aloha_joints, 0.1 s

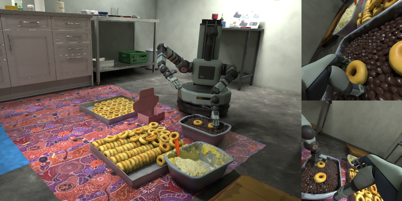R joints 152 45 3 107 -18 -19 -40, 530 -219 357, 7 50 -86, 87 39 30, 81, tips 13 -10 103, 18 87 105, 3 90 105, -11 90 102. L joints 97 0 44 64 43 11 -9, 635 73 108, 0 -1 -100, -99 -17 1, 60, tips 12 -3 104, 18 -76 105, 3 -76 105, -11 -70 102. Torso joints 18. Base. Camera 2334 -89 834, -93 -18 -31, -20 98 4
[1.697, 0.006, 0.763, 1.113, 0.748, 0.188, -0.162, 0.75, 0.012, -0.003, 0.104, 0.018, -0.076, 0.105, 0.003, -0.076, 0.105, -0.011, -0.070, 0.102, 2.650, 0.784, 0.047, 1.864, -0.314, -0.331, -0.695, 1.00, 0.013, -0.010, 0.103, 0.018, 0.087, 0.105, 0.003, 0.090, 0.105, -0.011, 0.090, 0.102, 0.018, 0.000, 0.000, 0.000]

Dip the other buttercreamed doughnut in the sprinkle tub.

[1.679, 0.000, 0.754, 1.099, 0.737, 0.198, -0.163, 0.79, 0.012, 0.000, 0.104, 0.018, -0.079, 0.105, 0.003, -0.079, 0.105, -0.011, -0.076, 0.103, 2.685, 0.810, 0.026, 1.872, -0.311, -0.339, -0.681, 1.00, 0.013, -0.010, 0.104, 0.018, 0.088, 0.105, 0.003, 0.090, 0.105, -0.010, 0.090, 0.102, 0.018, 0.000, 0.000, 0.000]
